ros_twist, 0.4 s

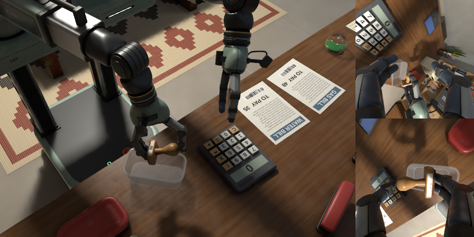R 642 -44 142, 36 3 -93, -62 -74 -26, 73, tips 0 -47 146, 12 43 146, -12 43 147. L 703 104 233, 44 -45 -77, 60 -50 63, 70, tips 0 44 146, 12 -43 146, -12 -43 147. Camera 1029 -300 859, -48 38 -79, 62 78 -1

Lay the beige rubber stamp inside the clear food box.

right_twist: {linear: {x: -0.034, y: -0.025, z: -0.041}, angular: {x: -0.01, y: 0.49, z: -0.13}}
right_gripper: {position: 0.058}
right_thumb: {thumb_x: 0.000, thumb_y: 0.000, thumb_z: 0.000}
right_index: {index_x: 0.000, index_y: 0.000, index_z: 0.000}
right_middle: {middle_x: 0.000, middle_y: 0.000, middle_z: 0.000}
left_twist: {linear: {x: -0.001, y: 0.000, z: -0.001}, angular: {x: 0.00, y: 0.00, z: 0.00}}
left_gripper: {position: 0.070}
left_thumb: {thumb_x: 0.000, thumb_y: 0.000, thumb_z: 0.000}
left_index: {index_x: 0.000, index_y: 0.000, index_z: 0.000}
left_middle: {middle_x: 0.000, middle_y: 0.000, middle_z: 0.000}
